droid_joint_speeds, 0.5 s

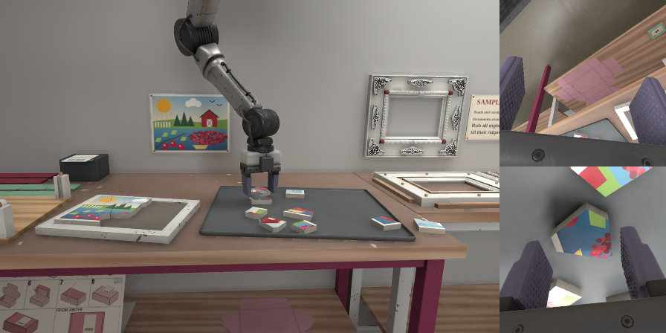R joints -26 53 -77 104 -20 -50 28, -95 -288 43, 0 0 -100, -92 39 0, 62. L joints 48 -2 -61 69 40 -96 56, 525 -64 276, 0 0 -100, 0 -100 0, 94. Torso joints 678. Base. Camera 530 309 292, -68 -70 -21, -71 70 1

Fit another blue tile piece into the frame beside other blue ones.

[0.01, -0.03, 0.00, -0.07, 0.01, 0.04, 0.00, 0.34, 0.00, 0.00, 0.00, 0.00, 0.00, 0.00, 0.00, 0.00, 0.000, 0.000, 0.000, 0.000]
